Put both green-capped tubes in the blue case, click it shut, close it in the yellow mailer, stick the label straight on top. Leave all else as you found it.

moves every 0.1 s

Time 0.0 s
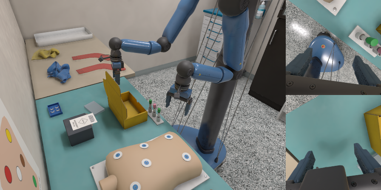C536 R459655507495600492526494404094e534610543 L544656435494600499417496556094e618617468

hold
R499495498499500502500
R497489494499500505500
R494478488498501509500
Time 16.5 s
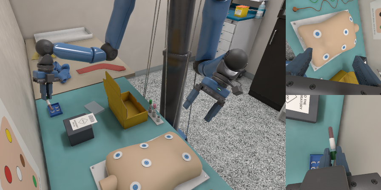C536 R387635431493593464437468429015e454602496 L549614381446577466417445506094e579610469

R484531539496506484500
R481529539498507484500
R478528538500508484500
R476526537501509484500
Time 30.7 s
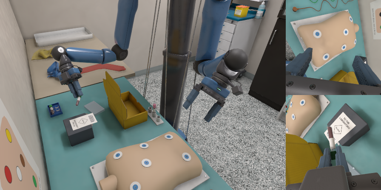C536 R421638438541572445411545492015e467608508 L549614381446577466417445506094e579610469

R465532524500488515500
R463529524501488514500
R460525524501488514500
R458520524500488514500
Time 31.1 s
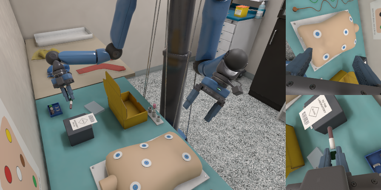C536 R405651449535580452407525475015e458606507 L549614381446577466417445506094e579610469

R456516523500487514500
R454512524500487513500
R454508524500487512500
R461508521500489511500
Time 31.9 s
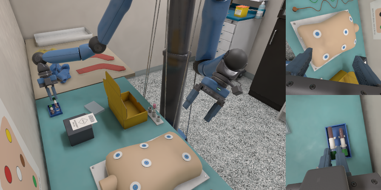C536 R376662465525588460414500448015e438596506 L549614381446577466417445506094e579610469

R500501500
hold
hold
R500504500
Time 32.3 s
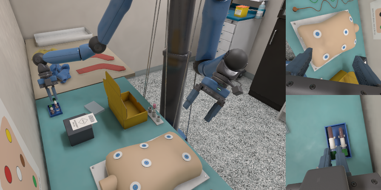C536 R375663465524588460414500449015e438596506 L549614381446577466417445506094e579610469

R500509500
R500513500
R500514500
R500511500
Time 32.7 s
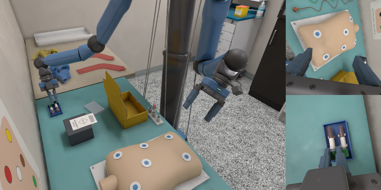C536 R376669464524588460414500448015e436595506 L549614381446577466417445506094e579610469

R501507500500500500510
R500503500500500500506
R500501500
hold
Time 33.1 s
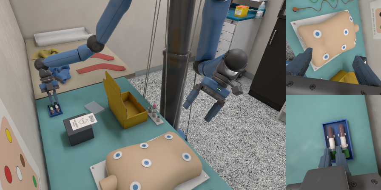C536 R376670464524588460414500448020e436595506 L549614381446577466417445506094e579610469

hold
hold
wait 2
R500493501
R501486501500499500540
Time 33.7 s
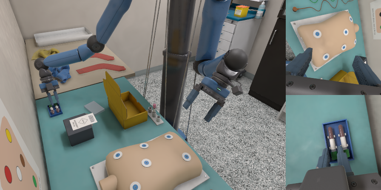C536 R375669465524588460414500448021e436595506 L549614381446577466417445506094e579610469

R507480501499499500540
R516476500498498498540
R530481498497496497540
R544490496496495496540
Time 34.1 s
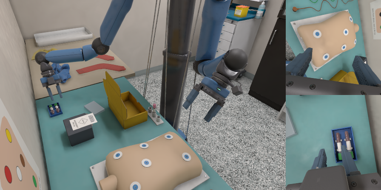C536 R383660464528587459416501445044e444600507 L549614381446577466417445506094e579610469

R553496495496494496540
R555497495497492496530
R555498495497492497500
R555498496497492498500
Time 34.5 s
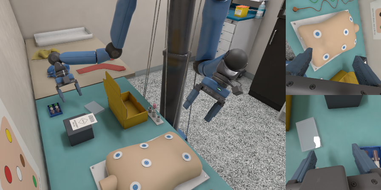C536 R406659463536583458422502437088e462607510 L549614381446577466417445506094e579610469

R554498496498492499500
R550498496499493500500
R539498498499494500500
R526499499499496500500
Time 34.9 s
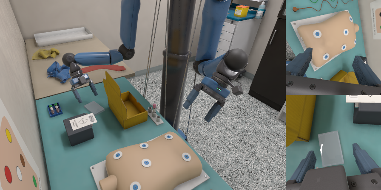C536 R428658461540583460430500429088e478610515 L549614381446577466417445506094e579610469

R512500499
hold
hold
hold
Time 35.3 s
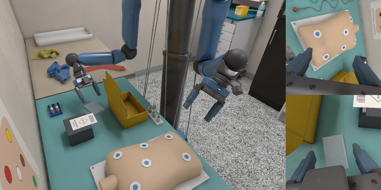C536 R431658461541582461431500428088e481610516 L549614381446577466417445506094e579610469

hold
hold
R502505500
R503512498
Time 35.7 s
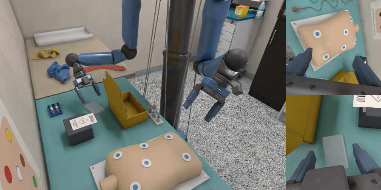C536 R431658461541582460431500428088e481610516 L549614381446577466417445506094e579610469

R504520497
R504525497
R504524497
R503520498
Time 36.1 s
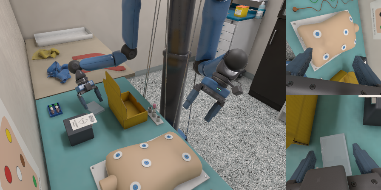C536 R433669460541582461431500428088e481610516 L549614381446577466417445506094e579610469

R502514499
R501508499
R500503500499500500500
R500501500
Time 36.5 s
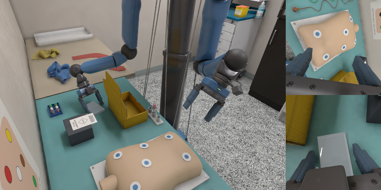C536 R433673459541582460431500428088e481610515 L549614381446577466417445506094e579610469

R500500500
R500499500500500500471
hold
hold
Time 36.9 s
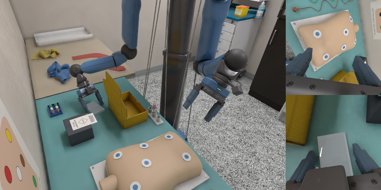C536 R433673459541582460431500428088e481610515 L549614381446577466417445506094e579610469

hold
hold
hold
hold
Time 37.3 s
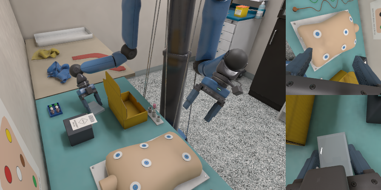C536 R433673459541582460431500428068e481610515 L549614381446577466417445506094e579610469

hold
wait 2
R500493500
R498485500
R491479501500501499500
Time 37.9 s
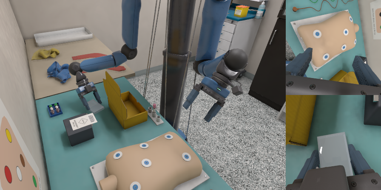C536 R433669459541582460430500428068e481610516 L549614381446577466417445506094e579610469

R482477501500502498500
R469483502500503498500
R460491503500504497500
R454494503500505497500
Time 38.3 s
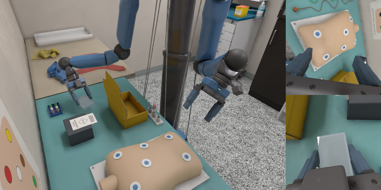C536 R418662460542580457427503432068e471609512 L549614381446577466417445506094e579610469

R452496503500506498500
R452496503500506500500
R452496503501506501500
R452495504501506501500
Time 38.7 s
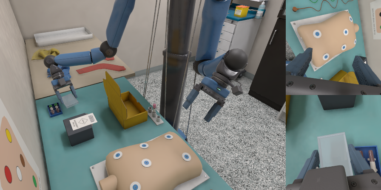C536 R399661461540580454421504438068e452604509 L549614381446577466417445506094e579610469

R452495504501506502500
R454495504501506503500
R457495504501506503500
R467496503500505503500
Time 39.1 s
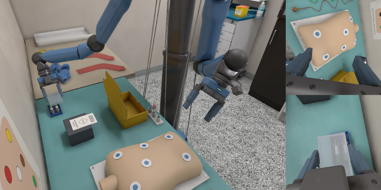C536 R378659463533581452416502446068e436595507 L549614381446577466417445506094e579610469

R478497502500503503500
R490498502
hold
R501500500
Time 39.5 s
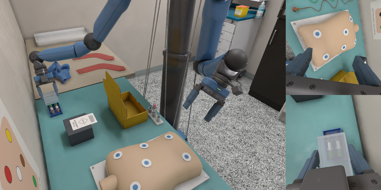C536 R372658463530582451415500448068e431592507 L549614381446577466417445506094e579610469

hold
R501501498
R505504493500500502500
R510508487500500504500
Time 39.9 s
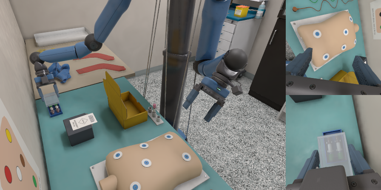C536 R374660461528583451415498448068e433593507 L549614381446577466417445506094e579610469

R513514482500501505500
R514518481500500506500
R509517487500500504500
R503513495500500502500
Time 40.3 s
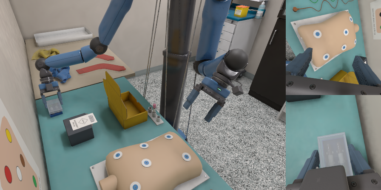C536 R378666455523584451415493448068e440597505 L549615381446577466417445506094e579610469

R501510499
R500507501
R499503501
R499500501
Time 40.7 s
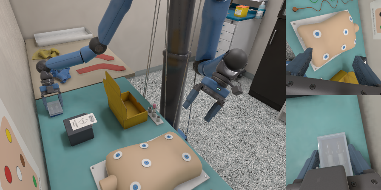C536 R378669455522584451415492448068e439597504 L549614381446577466417445506094e579610469

R497499502
R495500503
R495501502500500497500
R497502501500501494500
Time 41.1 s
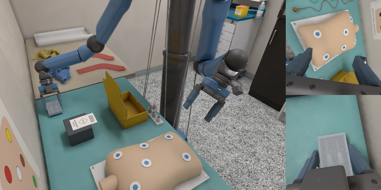C536 R377670455525584451415495448068e436595504 L549614381446577466417445506094e579610469

R499503500500501494500
R500503500500500495500
R500505500
R500508500
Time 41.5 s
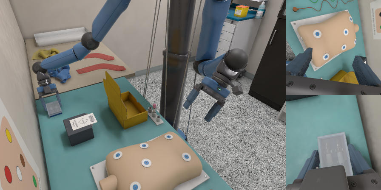C536 R376670455529582450414500448068e430590503 L550614381446577466417445506094e579610469

R501511500
R501513500
hold
hold
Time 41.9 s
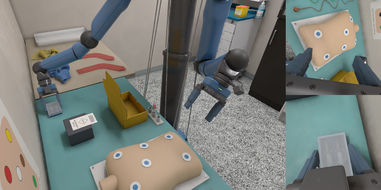C536 R376670455530582450414500448068e428589503 L550614381446577466417444506094e579610470

hold
hold
R501507500
R502500500
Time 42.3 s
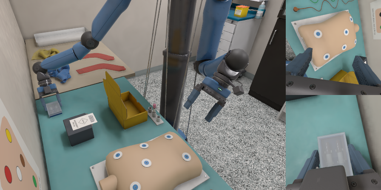C536 R376670455529582450414500448068e429589503 L550615381446577466417444506094e579610470

R503485498500500499500
R507469496
R518461493497500498500
R530462490493501496500
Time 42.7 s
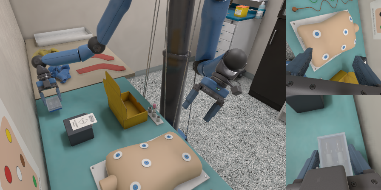C536 R381658453531580448414500449068e438596504 L549614381446577466417445506094e579610469

R538465487491501496500
R542468485491500495500
R543468486492500494500
R543466488492499494500
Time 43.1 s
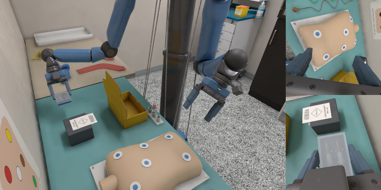C536 R400643447535571439413500450068e453604507 L549614381446577466417445506094e579610469

R543465489492499495500
R543464490493499496500
R542463491493498496500
R541462491493498496500
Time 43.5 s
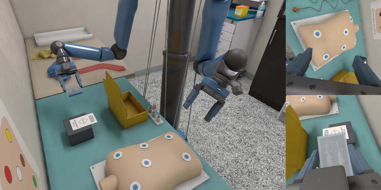C536 R418627443540562433414500449068e466608510 L549614381446577466417445506094e579610469

R541462491494499496500
R541463491495498495500
R540464491496498495500
R541464491496498495500
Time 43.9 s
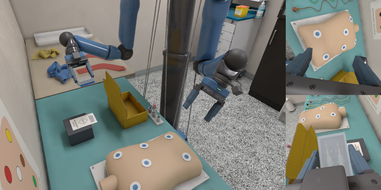C536 R436611439545555430415502447068e475609513 L549614381446577466417445506094e579610469

R544466491497498495500
R546469492498499494500
R547473493499499494500
R549478495500498494500
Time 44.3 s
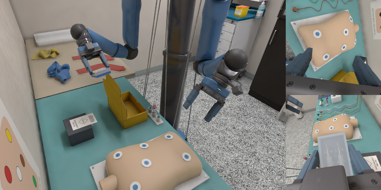C536 R457598436551550430417508445068e482610516 L549614381446577466417445506094e579610469

R551486498502498494500
R552495500505498495500
R550506504507498496500
R547516509509498498500
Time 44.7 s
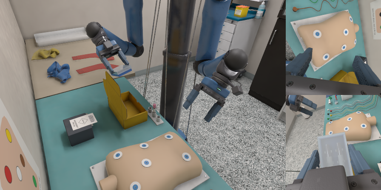C536 R479598437556553436419518444068e491610524 L549615381446577466417445506094e579610469

R540528514510499502500
R531538517511499505500
R519546518510500507500
R508550517509500510500
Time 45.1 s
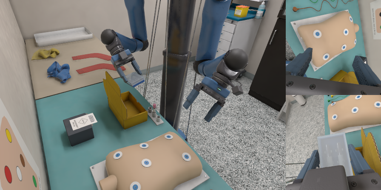C536 R491616444551567445417519447068e498606539 L549614381446577466417445506094e579610469

R498552515507501511500
R490552512506502512500
R483550509504502513500
R481546507502501513500
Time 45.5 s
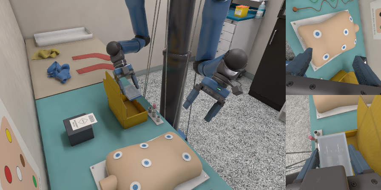C536 R486639449536579450414507450068e500603549 L549614381446577466417445506094e579610469

R484535505501501510500
R488523504501501507500
R493511502
hold
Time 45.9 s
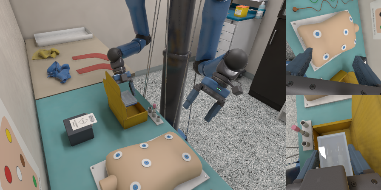C536 R481648450529582450413500450068e502602550 L549614381446577466417445506094e579610469

hold
hold
hold
R500507500
R500517500
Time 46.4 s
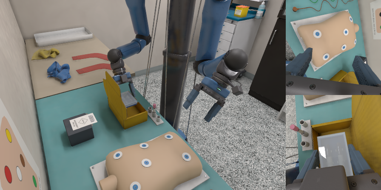C536 R481650450529582450413500450068e502602550 L549614381446577466417445506094e579610469

R501528500
R500535500
R500535501
R500529501500501500500
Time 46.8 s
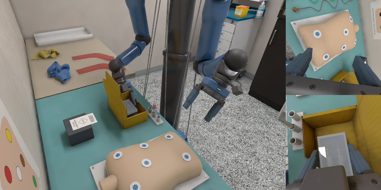C536 R481665450529582450413500450068e501603549 L549614381446577466417445506094e579610469

R500519501
R500511501500500501510
hold
hold
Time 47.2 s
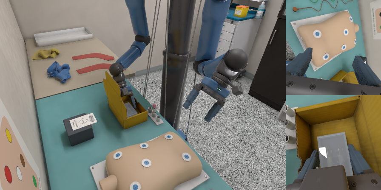C536 R481670450528582450413500451068e501603549 L549614381446577466417445506094e579610469

hold
hold
hold
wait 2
R500494500 L496502496503499500460
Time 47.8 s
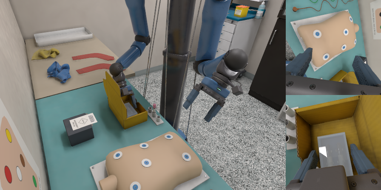C536 R481669450528582450413500451078e501603549 L549614381446577466417445506094e579610469

R500486500 L490504491506497500460
R501474499 L483507483509494499460
R502464498500499500460 L478509478512492499500
R509461493501498500460 L474510476514491499460
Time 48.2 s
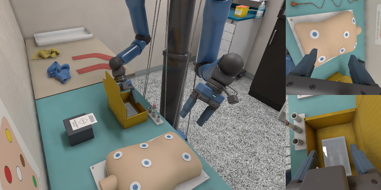C536 R482661450528582450413500451078e501602550 L544617375449581471417445494073e578610459

R517462488502496501460 L473510476514491499464
R524466481502494503460 L472509476514490498500
R528470476502493505469 L472508477514490498500
R525470471501492506500 L473506479514490498500
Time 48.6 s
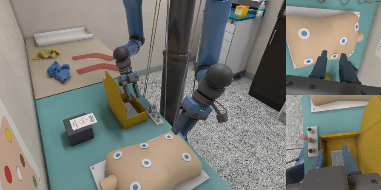C536 R492643442528585455418497444032e490605547 L530622363455588485418452467029e573607441

R519470466499492506500 L473505481514490497500
R510471462499493507500 L473505482513490497500
R501473460499494507500 L473504483513490496500
R490476460500494506500 L473502485512489495500
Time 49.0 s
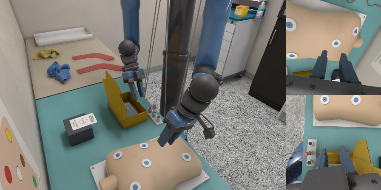C536 R497630426523587457425488435030e485610525 L518624355461592498423466446029e565600426

R481480461501494505500 L473501486511489494500
R473484462502494503500 L474502487511489493500
R468487465504495501500 L474501489511489493500
R464491468505495499500 L475500490510490492500
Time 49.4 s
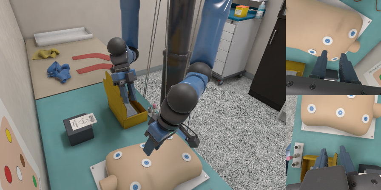C536 R486623409522590462432487428030e482608501 L506625349470595509432485429029e555591414

R462494469505495498500 L479500491508490492500
R461497471504496497500 L484499494506492493500
R460498473504497497500 L490499497504495495500
R459499473504498498500 L496499499
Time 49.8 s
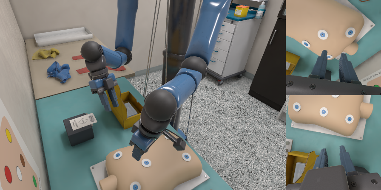C536 R468621395529591471436495423030e473602482 L498625346479597516440500420029e548581407

R459500473504499500500
R459501474505499502500
R458500473505499503500
R458499474504499505500
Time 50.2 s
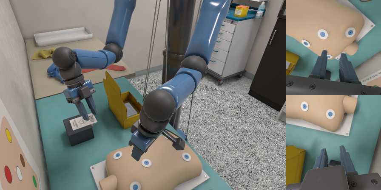C536 R452621385529593478438500421030e463591466 L498625346479597515440500420029e548581407

R459498477504499506500
R468497483504499506500
R479497489502499505500 L500499501
R490498495
